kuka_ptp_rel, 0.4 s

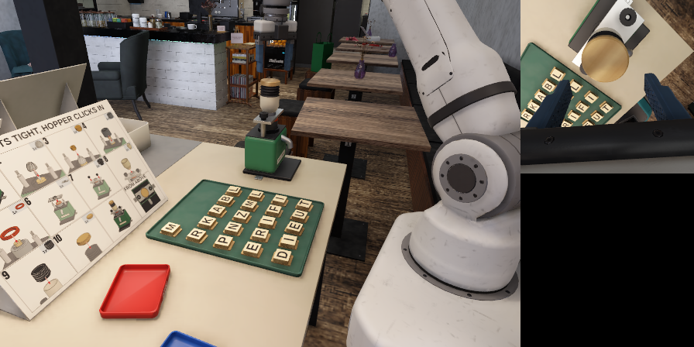R joints 32 38 64 0 78 0, 609 -339 327, 0 0 -100, -52 -85 0, 78. Torso joints 506. Base. Camera 107 525 500, 47 -75 -46, -84 -54 2

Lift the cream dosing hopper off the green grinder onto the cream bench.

PTP_REL {A1 0.00, A2 1.69, A3 -1.68, A4 0.00, A5 0.03, A6 0.00}
